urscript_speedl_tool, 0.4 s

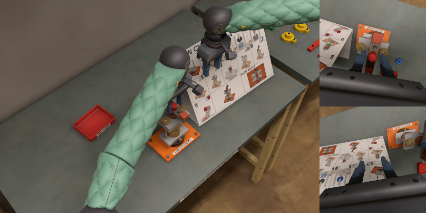R 158 949 892, 0 100 -1, -74 0 -67, 44. L 29 992 770, 0 100 -1, -74 0 -67, 38. Base. Camera 2060, -1 79 61, 100 2 0

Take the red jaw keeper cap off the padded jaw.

speedl(in_tool([0.000, 0.000, 0.000, 0.00, 0.00, 0.00]), a=5) # right
rq_move(153) # right
speedl(in_tool([0.001, -0.003, -0.002, 0.00, 0.00, 0.00]), a=5) # left
rq_move(255) # left
set_base([0.000, 0.000, 0.000])
